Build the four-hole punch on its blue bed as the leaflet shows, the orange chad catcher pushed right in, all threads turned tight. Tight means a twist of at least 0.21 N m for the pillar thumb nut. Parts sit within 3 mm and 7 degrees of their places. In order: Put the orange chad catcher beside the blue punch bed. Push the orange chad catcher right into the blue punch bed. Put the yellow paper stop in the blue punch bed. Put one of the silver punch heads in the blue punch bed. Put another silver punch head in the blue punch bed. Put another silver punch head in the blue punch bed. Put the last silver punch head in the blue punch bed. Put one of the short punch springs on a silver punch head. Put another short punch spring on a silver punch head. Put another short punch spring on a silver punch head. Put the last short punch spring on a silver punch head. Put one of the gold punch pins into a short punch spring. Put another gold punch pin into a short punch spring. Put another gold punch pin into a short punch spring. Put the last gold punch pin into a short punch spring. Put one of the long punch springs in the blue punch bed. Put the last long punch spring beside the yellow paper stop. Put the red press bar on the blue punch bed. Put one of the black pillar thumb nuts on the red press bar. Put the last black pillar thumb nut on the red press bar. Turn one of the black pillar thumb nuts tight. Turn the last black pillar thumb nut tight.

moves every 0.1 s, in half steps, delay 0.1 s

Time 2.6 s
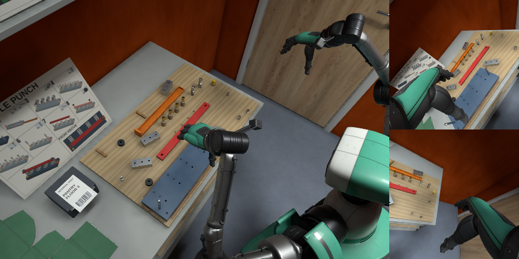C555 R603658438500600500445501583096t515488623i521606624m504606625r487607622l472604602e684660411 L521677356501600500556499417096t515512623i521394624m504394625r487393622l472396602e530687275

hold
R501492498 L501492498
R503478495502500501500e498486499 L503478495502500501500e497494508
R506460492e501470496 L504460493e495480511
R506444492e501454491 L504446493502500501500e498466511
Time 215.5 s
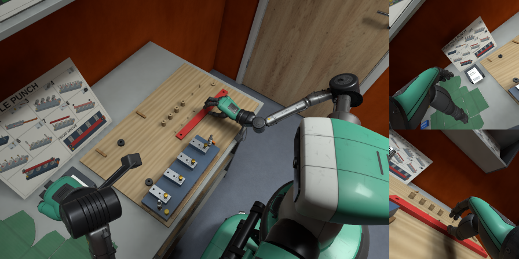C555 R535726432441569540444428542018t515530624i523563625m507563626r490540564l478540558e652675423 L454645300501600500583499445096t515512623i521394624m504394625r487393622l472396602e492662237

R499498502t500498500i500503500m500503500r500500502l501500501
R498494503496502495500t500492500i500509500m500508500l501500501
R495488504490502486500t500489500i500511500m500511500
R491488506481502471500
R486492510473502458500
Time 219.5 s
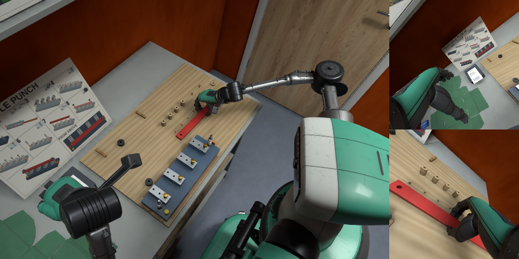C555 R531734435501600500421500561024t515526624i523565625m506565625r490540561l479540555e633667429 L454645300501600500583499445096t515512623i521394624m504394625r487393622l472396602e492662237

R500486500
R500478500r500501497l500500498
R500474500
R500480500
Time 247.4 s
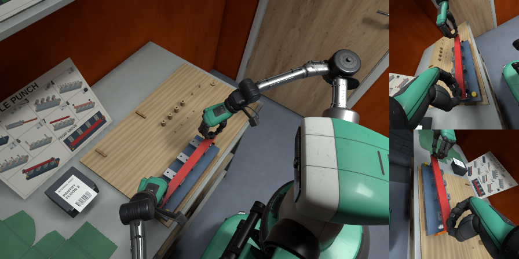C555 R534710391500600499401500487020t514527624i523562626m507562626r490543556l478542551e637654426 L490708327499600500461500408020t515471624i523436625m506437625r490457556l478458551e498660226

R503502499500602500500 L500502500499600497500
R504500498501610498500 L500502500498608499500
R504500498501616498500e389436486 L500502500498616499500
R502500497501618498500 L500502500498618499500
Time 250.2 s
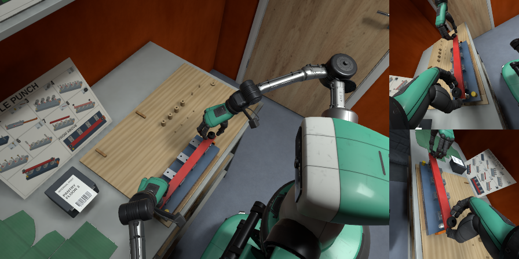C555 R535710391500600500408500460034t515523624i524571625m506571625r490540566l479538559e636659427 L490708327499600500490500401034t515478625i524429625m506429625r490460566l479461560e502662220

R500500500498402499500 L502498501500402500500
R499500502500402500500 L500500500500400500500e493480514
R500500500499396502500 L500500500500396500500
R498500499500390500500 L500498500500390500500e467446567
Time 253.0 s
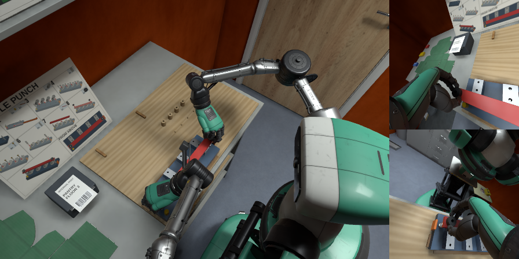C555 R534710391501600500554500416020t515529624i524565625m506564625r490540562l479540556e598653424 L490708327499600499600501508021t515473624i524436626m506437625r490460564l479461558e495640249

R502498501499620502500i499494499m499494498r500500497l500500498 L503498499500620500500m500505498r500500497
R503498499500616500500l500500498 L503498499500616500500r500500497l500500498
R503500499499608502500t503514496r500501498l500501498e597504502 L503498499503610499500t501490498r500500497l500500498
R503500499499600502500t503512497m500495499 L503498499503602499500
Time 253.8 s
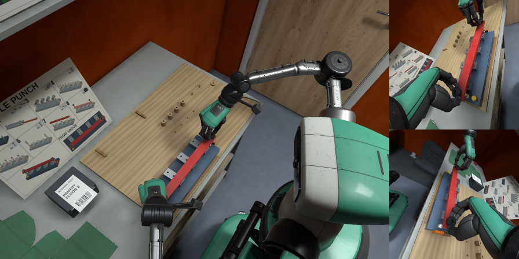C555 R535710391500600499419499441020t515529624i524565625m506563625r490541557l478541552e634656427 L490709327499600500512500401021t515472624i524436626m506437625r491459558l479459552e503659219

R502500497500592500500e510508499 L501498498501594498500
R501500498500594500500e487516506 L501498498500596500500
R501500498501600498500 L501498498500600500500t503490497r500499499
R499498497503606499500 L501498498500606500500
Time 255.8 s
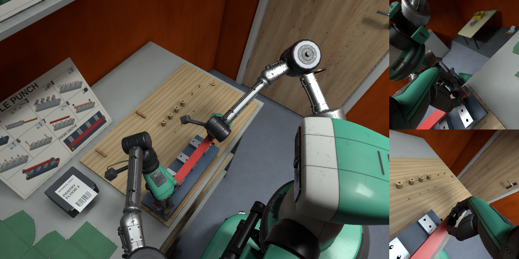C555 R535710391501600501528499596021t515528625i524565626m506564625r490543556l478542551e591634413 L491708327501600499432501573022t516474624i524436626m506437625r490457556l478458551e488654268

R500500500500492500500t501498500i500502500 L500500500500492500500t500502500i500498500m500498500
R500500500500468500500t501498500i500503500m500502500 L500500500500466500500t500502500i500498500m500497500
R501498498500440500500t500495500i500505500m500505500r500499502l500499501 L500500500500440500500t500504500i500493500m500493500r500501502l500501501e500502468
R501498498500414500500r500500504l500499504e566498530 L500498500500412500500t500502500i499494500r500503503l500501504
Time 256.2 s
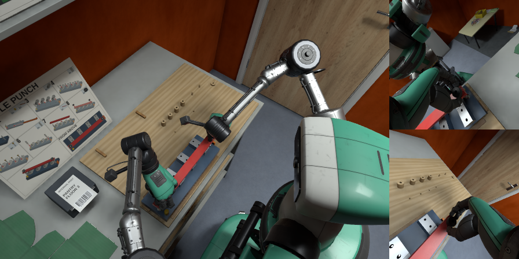C555 R535710391501600501522499598026t515526625i524568626m506566625r490543556l478542551e592635413 L490708327500600500426501568026t515476624i524434626m505435626r490457556l478458551e488654267

R503498499500394500500i500502500r500499503l500499503 L501498498500394500500i499497500m501496500r500502506l500501503
R503500499500386500500r500497504l501499505e612528549 L501498498501384498500r500501504l501501505e510508410
R502500501500384500500r500498504 L501498498501382498500
R502500501500384500500r500498504l501499504e627558537 L500498500502382501500r500500502l501501504e527504395
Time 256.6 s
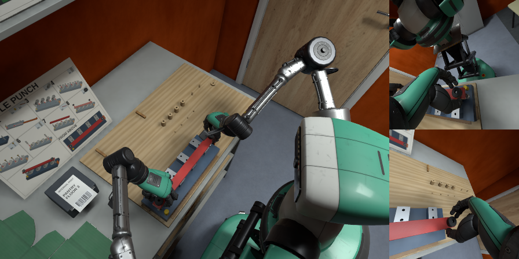C555 R535710391501600501447500585034t515522625i524572626m506571625r490540561l479540556e614639423 L490708327500600500400500496034t515478624i524429626m506429626r490460562l478460556e489655249

R502500501499386502500r500500502l500500502 L501500498502384501500r500500502
R502498501499390502500r500500502l500500502 L501498498502388501500r500500502
R502498501497396501500l500500501e575554507 L501498498503394499500r500500502e544510414
R499498502497402501500r500500502 L500498500503400499500r500500502
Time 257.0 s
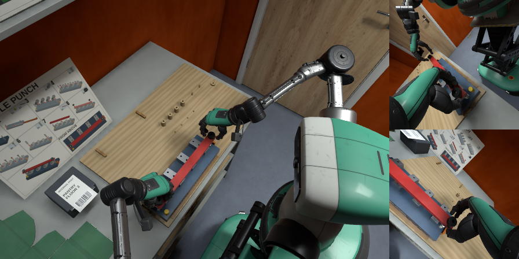C555 R535710390501600501405500531034t515522625i524572626m506571625r490540564l479539559e631650426 L490709327500600500426499432034t515478624i524429626m506429626r490460564l479461559e494657234

R497498501499406502500 L500498500503404499500
R499500502499406502500e497536508 L503500499500404500500
R498500503499404502500e478536512 L502500501500404500500
R501500503498402499500 L502498501500404500500
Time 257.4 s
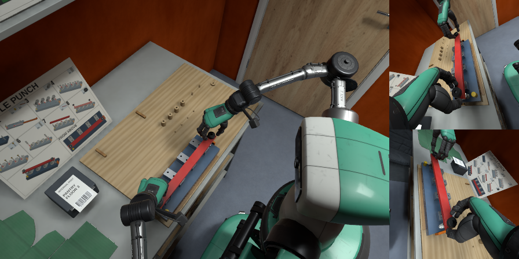C555 R535710390500600500409500458034t515522625i524572626m506571625r490540566l479539560e635658427 L490709327499600500494500400034t515478624i524429626m506429626r490460566l479461559e503659220

R499500502498402499500 L500498500500402500500
R498498499500402500500 L500498500500400500500e486492517
R498500499500398500500 L500500500500396500500
R498500499500390500500 L499500502500388500500
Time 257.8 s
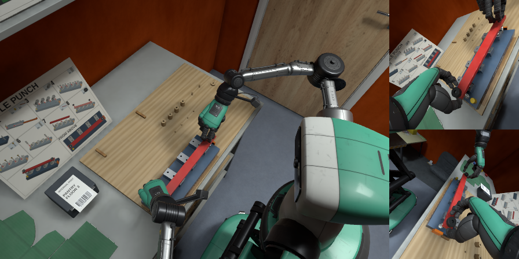C555 R535710391500600500448500414034t515522625i524572626m506571625r490540566l479539560e626659429 L490708327499600500551500414034t515478624i523429626m506429626r490460566l479461559e502658220

R498502499500386500500 L499500502500384500500
R500500500500384500500 L499500502499382502500e458440624
R500500500500384500500e397492474 L499500502497380501500e470430634
R500500500501384498500e404482467 L500498500497380501500
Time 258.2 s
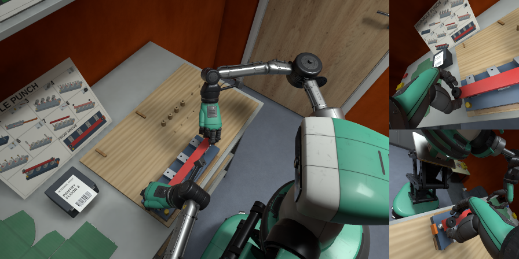C555 R535710391500600499533499406034t515522625i524572626m506571625r490540566l479539560e601659426 L490708327499600501599501485034t515478624i523429626m506429626r490460566l479461559e493646244

R500498500503384499500 L500498500497380501500e494452624
R500500500503384499500e428478464 L503500499498382499500e509452612
R500500500503410499500e451472469 L501500498497408501500e516456580
R500498500503454499500 L502498501497452501500
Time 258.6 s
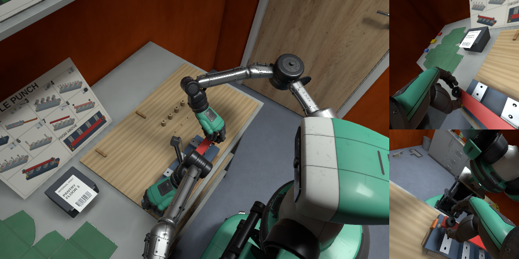C555 R535710390501600498586498449034t515522625i524572626m506571625r490540566l479539560e589657421 L490708327499600500584501554034t515478624i523429626m506429626r490460566l479461559e493639261

R502498501
hold
hold
R499500502500496500500t500504500i500495500m500496500e499492497 L498500499499498497500t500497500i500505499m500504499
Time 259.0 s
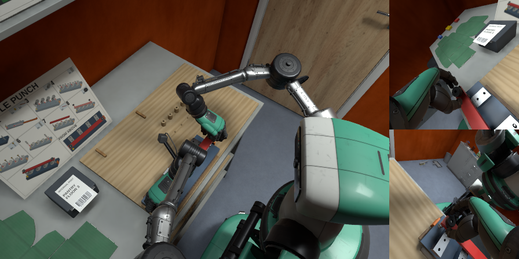C555 R535710391502600499595498468034t515522625i524572626m506571625r490540566l479539560e587654419 L491708327498600499571502570034t515478624i523429626m506429626r490460566l479461559e495636267

R501502503500492500500t500506500i500493500m500495500e499484494 L498500496499494497500t500496500i500507499m500506499
R500500500501492503500t500506500i500493500m500495500e499482494 L499500497501492498500t500496500i500506500m500505500
Rt500505500i500493500m500495500 Lt500496500i500504500m500504500
R501500498500502500500t500503500i500498500m500495500 L500500500500502500500t500496500i500504500m500504500
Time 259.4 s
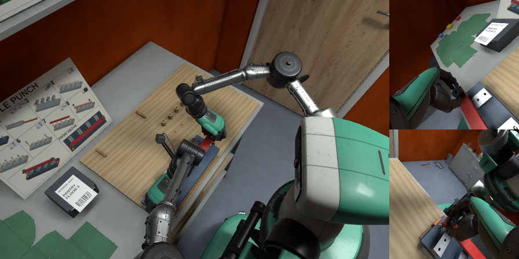C555 R535710391501600499596499471024t515527625i524566626m506566626r490540566l479539560e586652418 L490708327500600499569501573025t515474624i524435625m506434625r490460566l479461559e495636267

R502500501500514500500t500500499m500494500 L500498500500514500500t500501500i500499500m500505500
R500500500500536500500t500505499i499495499m500499499e516498508 L500500500500536500500t500498500i500502500m500501500
R500500500500560500500t501510498i499492498m500497498r500501498l500500498 L500500500500558500500t500493498i499504499m500501499r500500499l500500499
R499500502500588500500t502515496i498491497m500495497r500500497l501500497 L500500500500584500500t500489497i499506498m500502498r500500497l500500497e502502432
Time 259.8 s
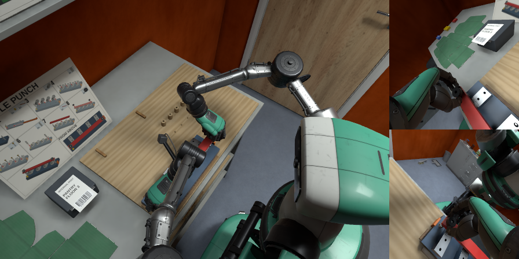C555 R535710391501600500592499462022t515527625i524564626m506563626r490540566l479539560e588652419 L490708327500600499576501565024t516474625i524435626m506437626r490460566l479461559e495636265

R499500502500612500500t502513497i498492498r500500497 L500500500500604500500t500491498l501500497
R500498500499624502500r500500497l501501497 L503498499502616501500t500490498i499506499m500504499r500500497e512526385
R500498500497626501500t502513496i498491497m500494497r500500497 L503498499502618501500t500489498i499506499m500505499r500500497l501499498
R502498501499626502500t502514496r500500497l500500498e615506526 L503498499502618501500t500488497i499508498m500506498l500500498e526562371
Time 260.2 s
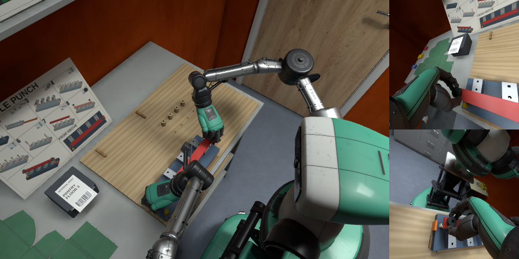C555 R535710391501600500545500411020t514528625i524563626m506563625r490540563l479540556e600653425 L490708327499600499600501504021t515472624i524436625m506436625r490460563l479461556e495639248

R502500501500626500500m500494498r500500497l500500498 L500498500500616500500t501488497r500500497l500500498
R502498501499622502500l500500498e609504506 L501498498501610498500l500500498
R502498501499614502500r500501497l500501498 L501500498501606498500r500499497l500499498
R502498501499606502500e582496492 L502498501503598499500l500499498
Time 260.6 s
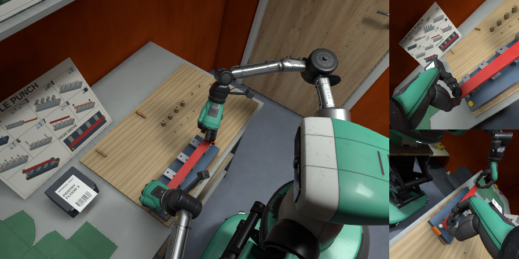C555 R535710391501600500461500408020t514528624i524563626m506563625r490540559l479540553e622654428 L490709327499600499573500432021t515471624i524436626m506436625r490460559l479461554e501652225

R502498501499600502500 L502498501503592499500
R501498498499596502500r499501499l500501499 L500498500501588498500r500499499l500499499
R501500498500592500500e529502496 L500498500500586500500e486514510
R501498498500592500500e509508501 L502498501500584500500e478514522
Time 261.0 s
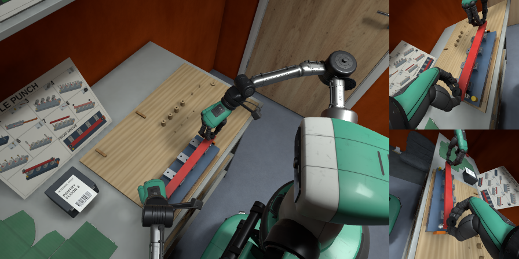C555 R535710391500600499410500456020t514528624i524563626m506563625r490541557l478541552e636654426 L490709327500600500516500401021t515471624i524436626m506436625r490459557l479459552e503659219

R503498499500594500500t504514497r500501499e488508504 L501500498500586500500r499499499l500499499
R503498499500598500500 L501498498500592500500
R500500500501604498500 L503498499502596501500
R501500498501614498500 L500500500501604498500
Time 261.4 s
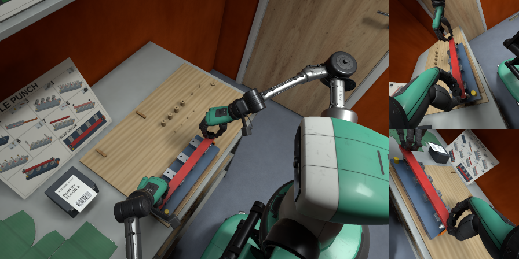C555 R535710391499600499402500518020t515529624i524564626m506564625r490542556l478542551e635655427 L490709327500600500457500410021t515472624i524436626m506436625r490458556l478458551e498660226

R501498498501622498500 L500500500501612498500t502489497i499507498r500499500
R501500498501626498500e360442469 L502498501500616500500t502491497i499506498m500505498
R500498500501628498500 L503498499502616501500t502491498e471490601
R501498498501630498500e372464450 L501498498500618500500t501490497e478484601
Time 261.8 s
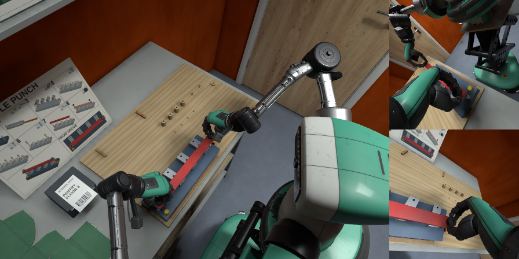C555 R535710391500600500455500589020t515529625i524564626m506563625r490542556l478542551e606642422 L490709327501600501404501474021t516473624i524436625m506437625r490457556l478458551e489659248

R499500497501626496500e392460442 L501498498500618500500t500490498i499505499m500504499e488482598
R499498497501588496500e430464450 L500500500499618502500
R499498497502542497500 L501498498499614502500e500486572
R501498498 L501498498499580502500t500491498e502486547
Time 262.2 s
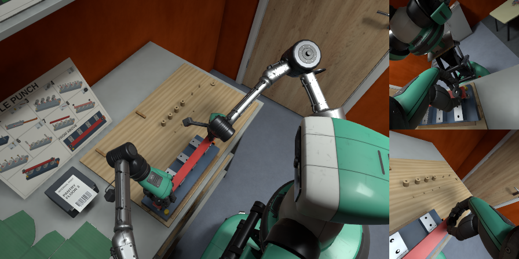C555 R535710391500600500522500598020t515528625i524563626m506563625r490542556l478542551e593636415 L490709327501600500410501543021t516472624i524436626m506436625r490457556l478458551e488657262

Rt503512497i499492498r500501500 L500498500500536500500
L500500500500508500500
hold
Rt501510497i499492498m500496498
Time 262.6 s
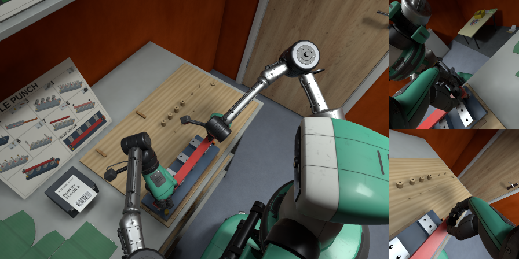C555 R535710391501600501527499596020t515528625i524564626m506563625r490543556l478542551e591636414 L490709327501600500431501572021t516472624i524436626m506437625r490457556l478458551e488655268

Rt501506499i499496499m500497499 L500498500500500500500t500494499i500503499m500502499
R499498497500504500500t500501500i500499500m500499500e496490492 L500498500500504500500t500499500i500501500m500501500e501488503
R499498497500506500500t500499500i500501500m500501500e493484486 L501500498500506500500t500501500i500499500m500499500e502484504
Rt500499500i500501500m500501500e497480486 Lt500502500i500499500m500499500e503482502
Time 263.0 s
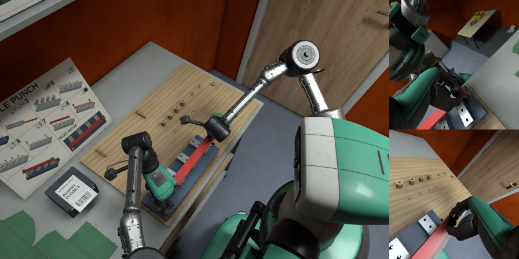C555 R535710391501600501528499596022t515527625i525565626m506564626r490543556l478542551e591635413 L490708328501600499432501574023t516473625i524435626m506436626r490457556l478458551e488654268

R501498498500490500500t500498500i499502500m500501500 L501500498500490500500t500502500i500498500m500498500
R500498500500466500500t500497500i499502500m500502500 L500500500500464500500t500502500i500497500m500497500
R500500500500436500500t500494500i499507499m500507499r500499502l500499501e543498519 L498500499500436500500t500505500i500494500m500494500r500501502l500501502e499500466
R502500501500406500500t500496500i500506499m500507499r500497504l501497503 L498498499500406500500t499503500r500503504l500501503
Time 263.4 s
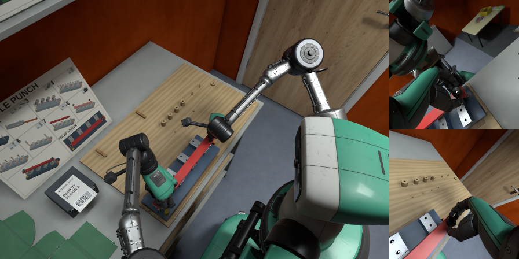C555 R535710391501600501507499600030t515524625i524569626m506568626r490543557l478541552e595633414 L490709327501600499418501557030t516477625i524431626m506432626r490458557l478458551e488653266

R503498499500386500500i500503499m500504499r500498506l501498505 L500498500502386501500t499501500r500502506l501502506
R503498499500376500500r500499505 L501498498500376500500r500501503l501501503
R503498499500376500500m500499500r500500504l500500502 L501498498500376500500r500500502l500500502e518510394
R502500501500380500500t500501499l500500502 L501498498500380500500r500500502l500500502
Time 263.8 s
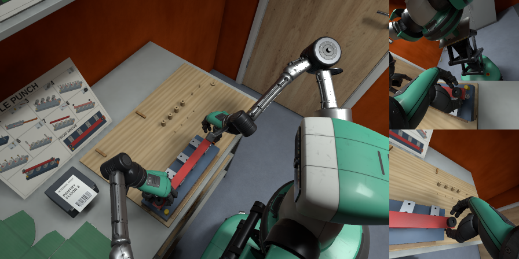C555 R535710391501600501440500580035t515522625i524572625m506572625r490540563l479539556e611637421 L490709327500600500401500490034t515478625i524428626m506429626r490460562l478460556e489654253

R502498501499386502500r500500502 L501498498502386501500r500501503
R502504501499394502500r500500502l500500502 L501502498503394499500r500500502
R499500502499400502500l500500502 L500498500503400499500r500500502l500500501
R498500503499404502500 L500498500502404501500l500500501
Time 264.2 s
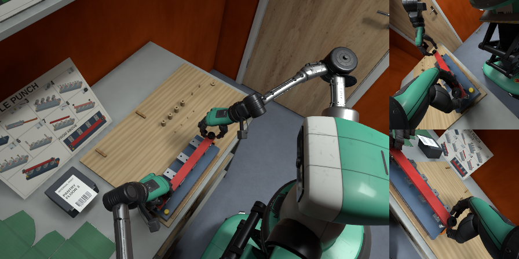C555 R535710390500600501401500515034t515523624i524572625m506572625r490540565l478539559e633650426 L490709327500600500436500423034t515478625i524428626m506429626r490460564l478460558e495657233

R498498503497406501500e511536505 L500498500502406501500e539504442
R499498502497406501500e489538509 L501500498500408500500
R499500502498406499500 L503500499501408498500l501501501
R499498502500404500500 L502498501500406500500
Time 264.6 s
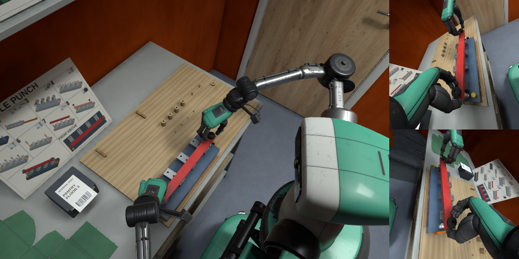C555 R535710391500600500413500451034t515523624i524572625m506572625r490540566l478539560e636658427 L490709327499600500496500400034t515478625i524428626m506429626r490460565l478460559e502658221

R500500500500402500500 L500498500500404500500e499500502
R500500500499398502500 L500498500500400500500
R498500499497396501500 L500500500500396500500
R498500499498390499500 L499500502500388500500
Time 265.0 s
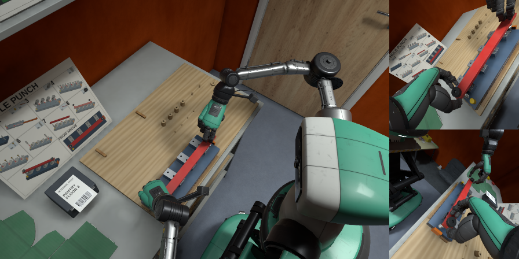C555 R535710391500600499463499407034t515523624i524572625m506572625r490540566l478539560e624659429 L490709327499600500560501420034t515478625i524428626m506429626r490460566l479461559e502658220

R498500499500382500500 L499500502499380502500
R500500500502376501500e386494476 L499500502499374502500
R500500500502374501500 L499500502497374501500e467440639
R500500500503374499500 L500500500498374499500
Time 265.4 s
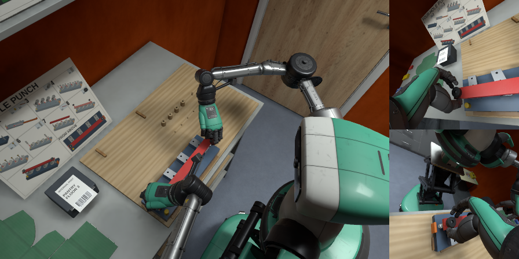C555 R535710391500600498543498410034t515523624i524572625m506572625r490540566l478539560e604659427 L490709327499600501599501489034t515478625i524428626m506429626r490460566l479461559e495648239

R500500500503376499500e417482461 L500498500497378501500e496456625
R500500500503412499500e448474470 L503500499497412501500
R500498500503460499500 L503498499497458501500
hold
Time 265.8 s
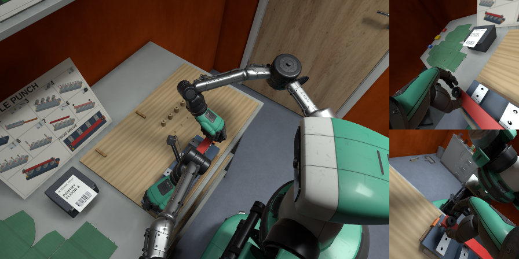C555 R534710391501600498591498459034t515523624i524572625m506572625r490540566l478539560e588656420 L490709327498600500583502556034t515478625i524428626m506429626r490460566l479461559e493640261

hold
hold
R499500502500496500500t500503500i500496500m500496500 L498500499498496499500t500495500i500507500m500505500e505488503
R502500501502492501500 L498500499498492499500t500494500m500506500e507484507
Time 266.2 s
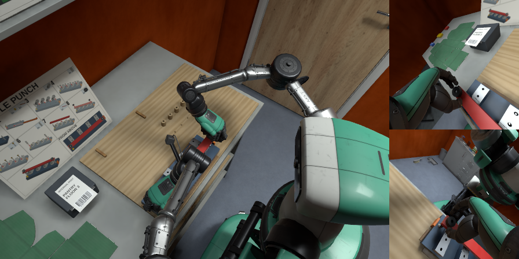C555 R534710391501600499592498461032t515523624i524571625m506571625r490540566l478539560e587655420 L490709327499600499582502558032t515477625i524430626m506430626r490460566l479461559e493639263

R502500501502492501500t500503500i500496500m500496500e499492497 L498498499498492499500t500494500i499508500m500506500e509482508
Rt500503500i500496500m500496500e498486496 L500500500t500497500i499508500m500506500e506488509
R500500500500504500500i500496500m500496500 L500498500500502500500t500500499i500503499m500506499e504490501
R501500498500514500500t500503500i500496500m500496500e506488499 L500500500500514500500t500496499i500505499m500502499e502494489
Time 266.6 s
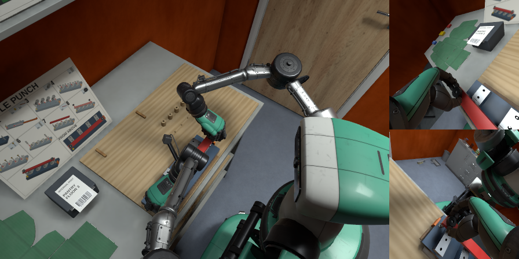C555 R535710391501600500593499464024t515526624i524566625m506566625r490540566l478539560e587654419 L490708327499600498580502560023t515474625i524436627m507436626r490460566l479461559e494637264

R500500500500534500500t500498500i500501500m500498500 L500500500501536498500t501490498i499506498m500503498r500499499l500500499
R500500500500558500500t500504499i499498499m500499499 L502500501501560498500t501485496i499508497m499505497r500500497l500500497
R500500500499588502500t501509498i499496499m500497498r500500497l501500498 L502500501501588498500t501484496i498509497l501500497
R500498500499612502500t501511498i499494499m500495498e576510534 L501498498502610501500m500505498r500500497
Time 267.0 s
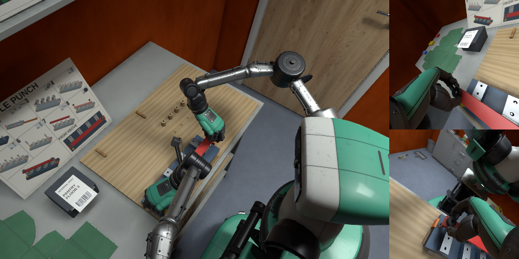C555 R535710391501600500579499439023t514527624i524565625m506564625r490540566l478539559e590653421 L490709327500600499594501534021t515472624i524436626m506437625r490460564l479461557e495637259

R502498501499622502500t502508498i499495499m500496499r500500497l501501497 L501498498502622501500t501486496r500500497l501499498
R503498499500624500500m500497499r500500497e605502530 L503498499502624501500l500500498
R501498498497620501500t502508498r500500497l500500498 L503498499500620500500r500500497l500500498
R502498501499616502500t502511497i499495498m500496498r500500497l500500498 L503498499502614501500l500500498
